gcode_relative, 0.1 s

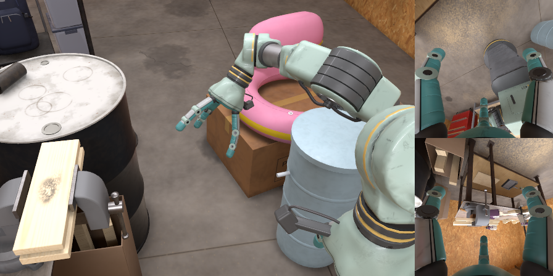R 551 -456 1057, 59 30 -75, -4 94 34, 142, tips 0 -82 147, 71 41 147, -71 41 147. L 451 53 1206, 0 0 -100, 0 -100 0, 142, tips 0 82 147, 71 -41 147, -71 -41 147. Camera 649 236 1648, -12 -75 -65, -99 16 -1

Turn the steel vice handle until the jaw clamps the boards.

T1 G91 G1 X14.8 Y6.4 Z-17.5 A2.6 B-1.9 C-1.8 S142.1
